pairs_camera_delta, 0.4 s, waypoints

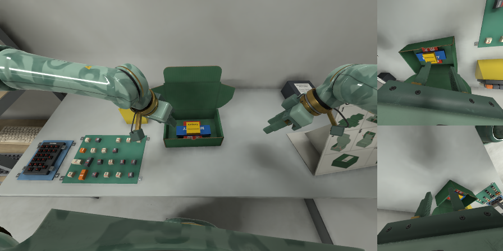R 272 0 480, -38 43 82, -62 54 -57, 41. L -75 -13 487, 27 32 91, -89 -27 36, 45. Base. Head 6 54. Camera 559, 0 -59 -81

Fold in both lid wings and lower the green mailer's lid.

R: position x=-1 y=+0 z=+0 | L: position x=-1 y=+0 z=+0 | base forward=-3 left=-14 turn_left=+2.7
